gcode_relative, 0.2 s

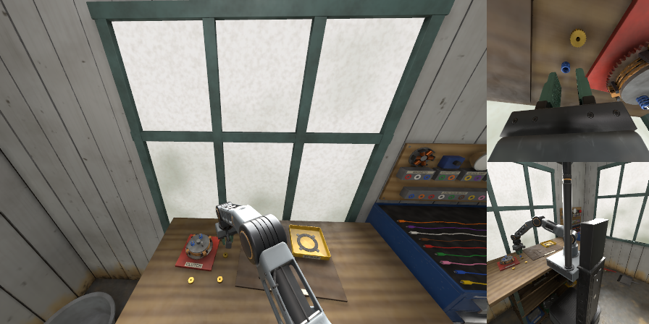R 574 272 57, 1 1 -100, -40 91 0, 28. Base. Camera 32 170 771, 89 3 -46, 4 -100 0

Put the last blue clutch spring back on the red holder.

G91 G1 X-0.3 Y-2.7 Z-12.5 A0.0 B0.1 C0.5 S28.2
